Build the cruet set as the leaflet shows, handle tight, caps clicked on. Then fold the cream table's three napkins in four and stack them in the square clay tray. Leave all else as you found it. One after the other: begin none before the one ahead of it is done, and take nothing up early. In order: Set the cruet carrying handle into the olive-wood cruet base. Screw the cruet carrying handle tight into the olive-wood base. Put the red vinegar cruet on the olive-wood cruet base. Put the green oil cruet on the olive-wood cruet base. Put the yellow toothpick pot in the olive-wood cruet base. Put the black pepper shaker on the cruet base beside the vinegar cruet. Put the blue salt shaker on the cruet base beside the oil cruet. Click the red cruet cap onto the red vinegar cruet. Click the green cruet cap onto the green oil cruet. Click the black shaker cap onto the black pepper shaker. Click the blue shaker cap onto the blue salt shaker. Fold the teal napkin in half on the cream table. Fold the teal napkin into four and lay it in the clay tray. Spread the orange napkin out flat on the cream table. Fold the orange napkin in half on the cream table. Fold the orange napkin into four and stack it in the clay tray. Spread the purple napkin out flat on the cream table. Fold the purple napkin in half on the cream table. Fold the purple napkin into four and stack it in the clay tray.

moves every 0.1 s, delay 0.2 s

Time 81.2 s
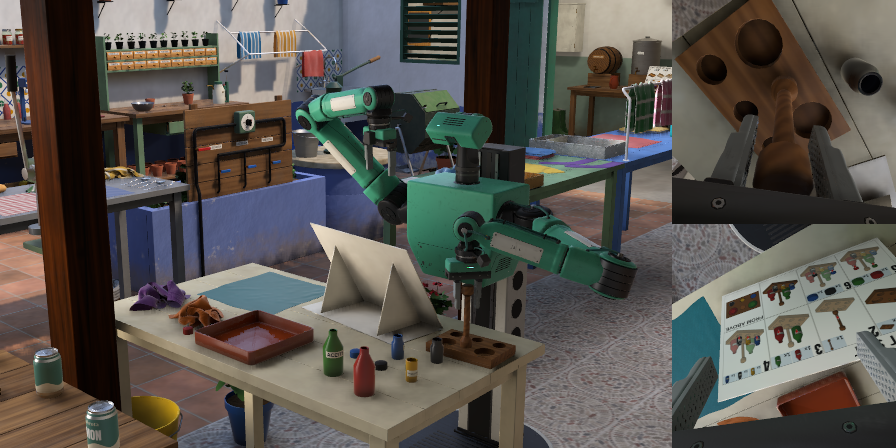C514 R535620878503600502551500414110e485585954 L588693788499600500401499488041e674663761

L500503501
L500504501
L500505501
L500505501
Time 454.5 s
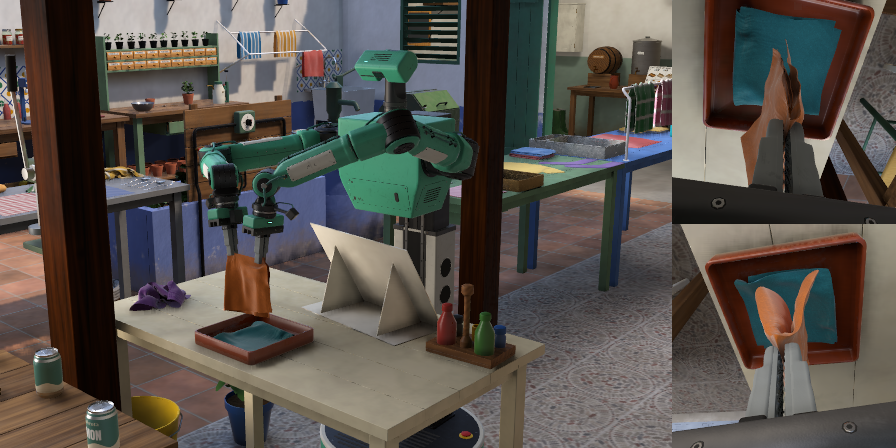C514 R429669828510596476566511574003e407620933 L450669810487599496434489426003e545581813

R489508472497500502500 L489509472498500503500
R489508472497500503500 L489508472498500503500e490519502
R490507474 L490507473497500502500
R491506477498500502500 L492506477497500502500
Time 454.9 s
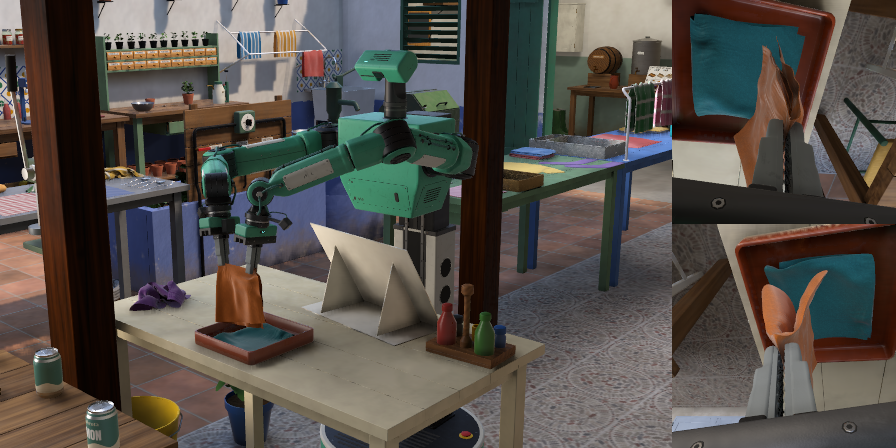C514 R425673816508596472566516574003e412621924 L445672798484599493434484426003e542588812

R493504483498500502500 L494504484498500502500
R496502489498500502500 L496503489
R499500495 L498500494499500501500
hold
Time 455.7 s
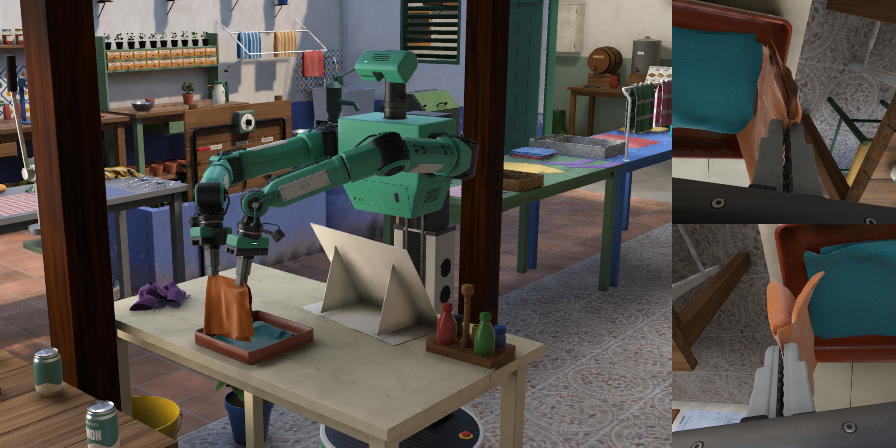C514 R420676804505595469565521573002e418623915 L440676786481598490435480427003e538595813

hold
hold
hold
hold
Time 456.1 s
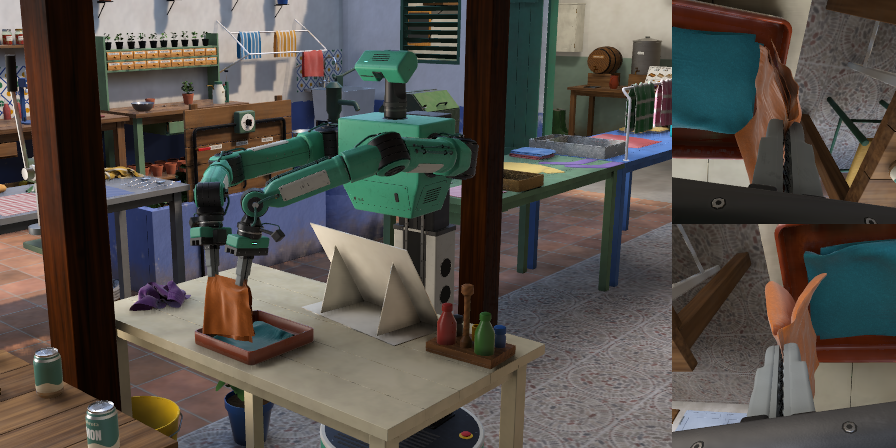C514 R420676804505595469565520573002e418623915 L440676786481598490435480427003e538595813

hold
hold
hold
hold
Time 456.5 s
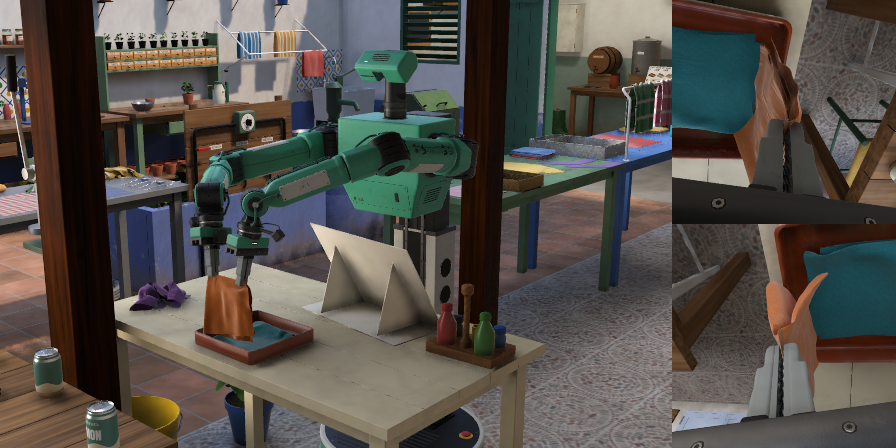C514 R420676804505595469565520573002e418623915 L440676786481598490435480427003e538595813

hold
hold
R499508499499501500500 L499509500
R497517498 L497518499
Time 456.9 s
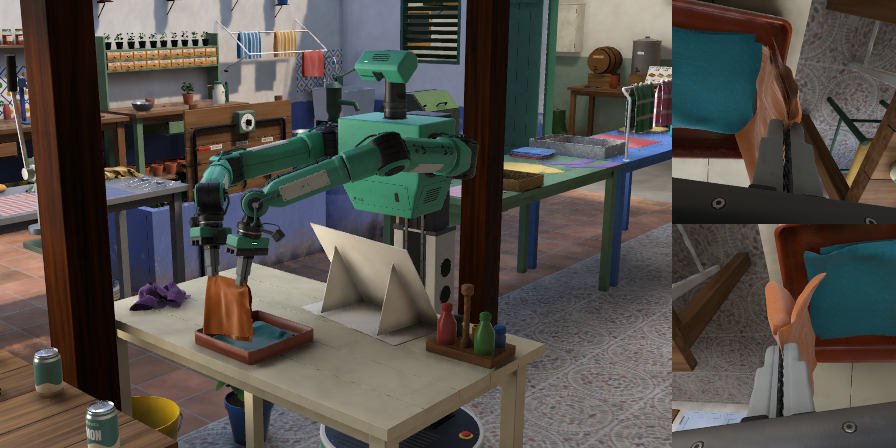C514 R420676804505595469565520573002e418623915 L440676786481598490435480427003e538595813

R498522499 L497522500499501500500
R500519500 L499519500e491515504
R504513504 L504513504e497509501
R507507507499500501500 L508506507e502506497
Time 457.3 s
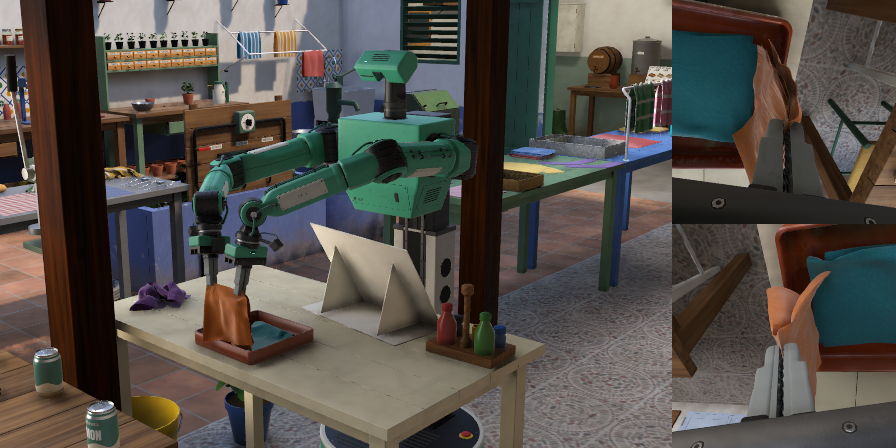C514 R419683803505595469566521572002e419626914 L439683785481598489434479427003e536600814

R508504509 L509504509e507506495
R509506510 L509506510499500501500e507507494
R510508511 L510509511e506505495
R511510512500500500500 L511509511e505500497
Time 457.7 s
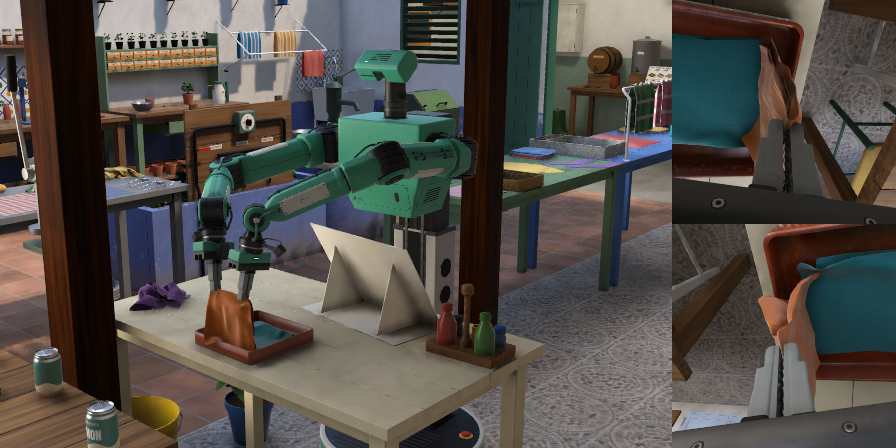C514 R421687806504595468566522572002e417628917 L441687788481597489434479428003e538601812

R512510512 L512510512
R512511513499500501500 L513511513499500501500
R513513514 L514513514e508507494
R513513513 L512512513e509513493
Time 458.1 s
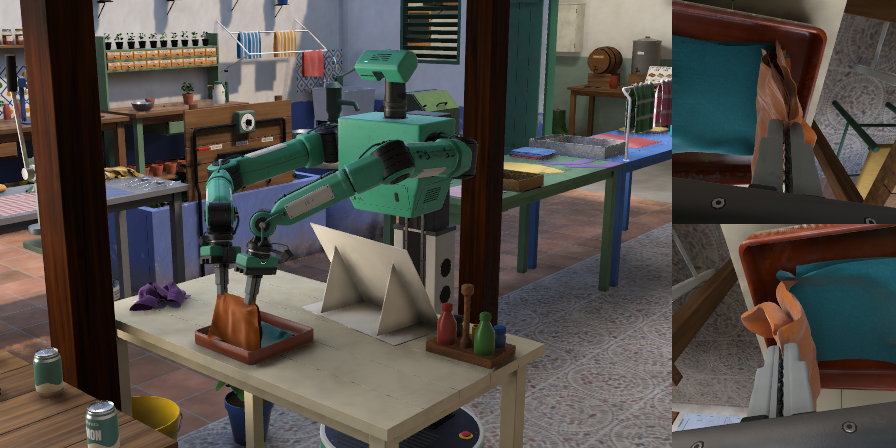C514 R425691811503595467565522572002e415630921 L445692793480597488435478428003e541600810

R508508509 L509508508
R504502503 L504503503
hold
hold
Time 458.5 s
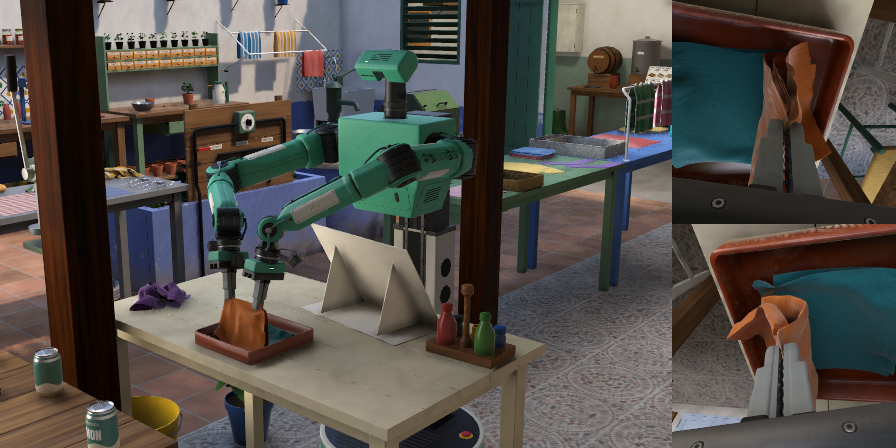C514 R429696815503594467565523572002e414633925 L449696797479597487435477428003e545602808

L501498501
hold
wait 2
R505505507499500501500 L506505506499499501500
R510512513 L511512512
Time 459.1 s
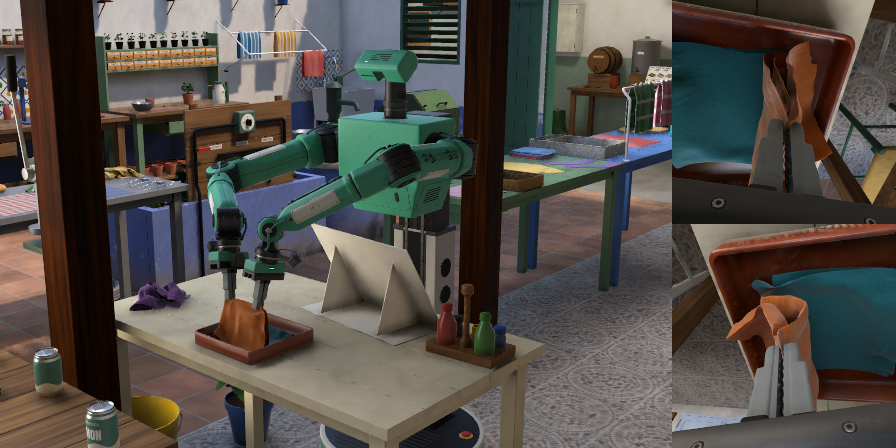C514 R429696815503594467565523572002e414633925 L449696797479597487435477428003e545602808

R513517516499499501500 L514516516499500501500e505509496
R513517515499499501500 L514516515e508516494
R514517514499500501500 L514516514500500501500
R514516514 L514517514499500501500
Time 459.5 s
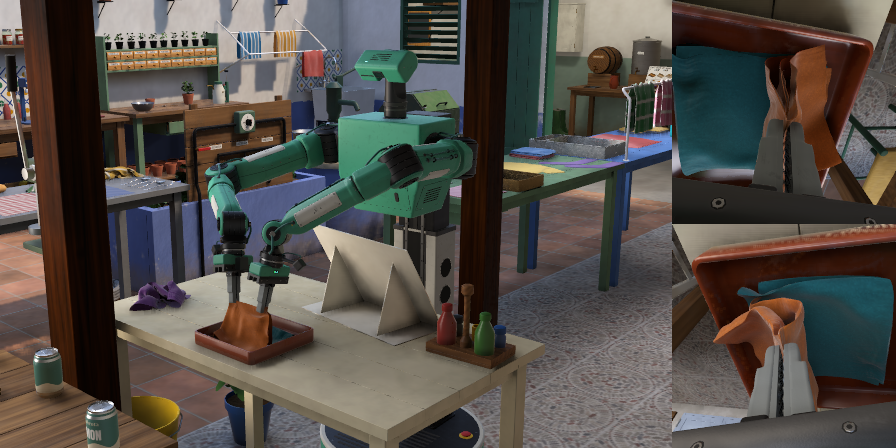C514 R432700819502594466565525572002e412635928 L452700801478597486436475428003e546602807

R513516514e500507505 L513516514
R512516514e500506505 L513516514e504513497
R511515513499500501500 L512514513e508519495
R511514511 L511514512500500501500
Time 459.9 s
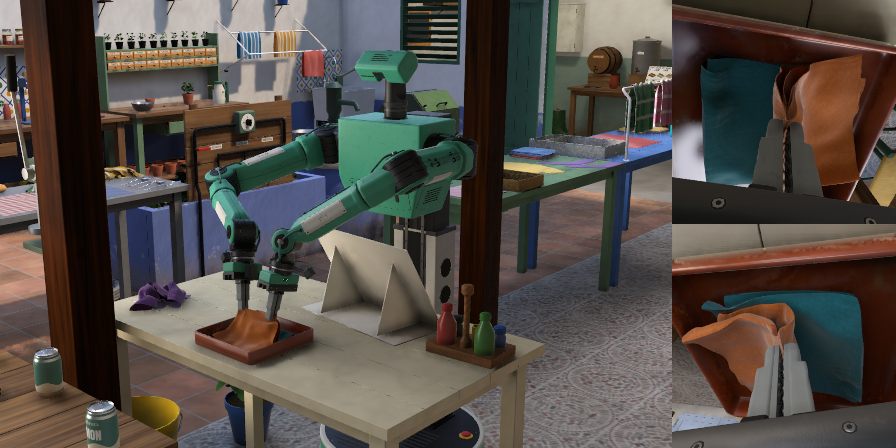C514 R437708824501594465565526572002e411639932 L457708806477596485436474428003e549606805

R511513511 L510513510499500501500
R509512510 L510512510
R508511509499500501500 L509511510
R508509508 L508509508
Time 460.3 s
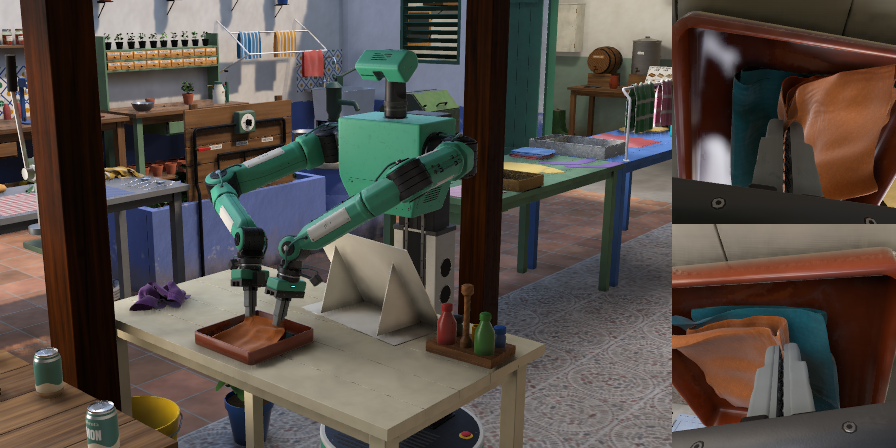C514 R441714829500593464564527572002e411641934 L462714811476596484436473428003e552611804

R505505505 L505505505
hold
hold
R501499501
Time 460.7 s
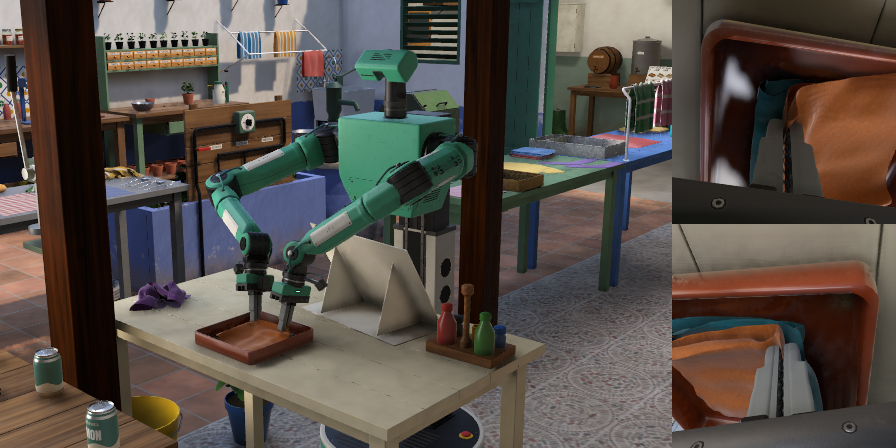C514 R444718832499593463564528571002e411644936 L464718814477596484436472428003e552613803

R501499501500500500511 L500499500500500501510
R501497501 L501498500
R501496501500500500516 L501496501500500500517
R502495501 L502495502
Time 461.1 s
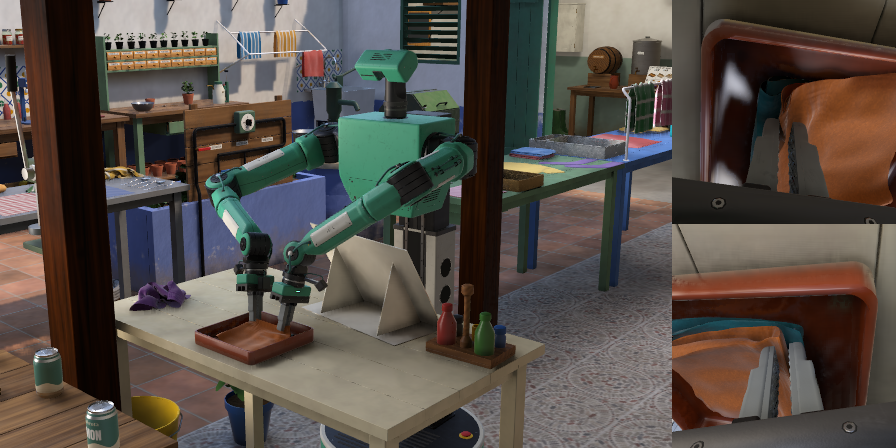C514 R444718832500593464564528571013e411644936 L464718814476596484436472428013e552613803

R503495502 L503495503
R503493504 L504494504
R504491505 L505491504
R505487505 L505486505
